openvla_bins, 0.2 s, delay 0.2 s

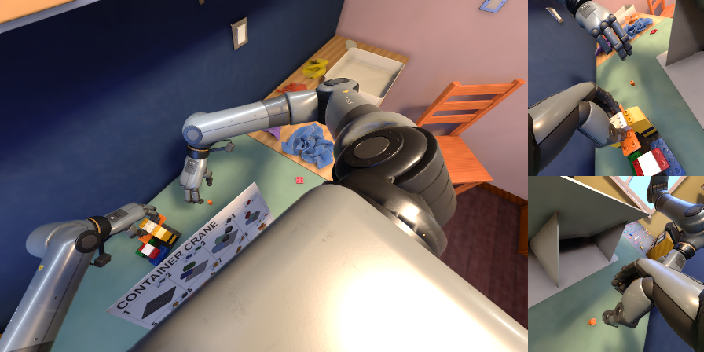R -202 51 637, -1 52 86, -40 78 -47, 50, tips 16 13 124, 27 79 124, 6 80 125, -13 40 67. L -368 160 610, 3 52 86, -44 78 -45, 26, tips 16 -24 124, 25 -66 124, 6 -67 125, -14 -43 56. Base. Camera 737, 0 -51 -86

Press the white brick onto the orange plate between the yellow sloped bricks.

128 128 128 128 128 128 135 128 128 128 128 130 129 128 127 128 128 128 128 128 128 128 128 128 128 28 128 128 128 128 128 128 128 128 128 128 128 128 128 128 128
